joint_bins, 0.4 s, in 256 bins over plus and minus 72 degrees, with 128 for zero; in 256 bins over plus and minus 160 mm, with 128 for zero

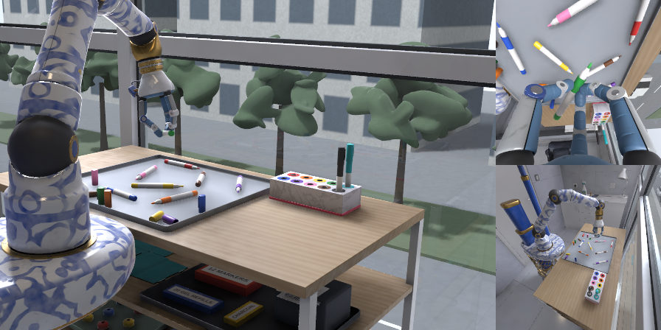R joints -43 34 -10 78 -9 73 62, 506 256 921, 8 -25 -97, 90 -39 18, 6, tips 0 -16 146, 6 7 142, -5 7 143. Torso joints 427. Base. Camera -383 -937 1222, 68 69 -25, 71 -70 2

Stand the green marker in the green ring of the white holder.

135 130 133 128 102 135 62 11 128 128 128 128 128 128 128 128 128 128 128 128 128
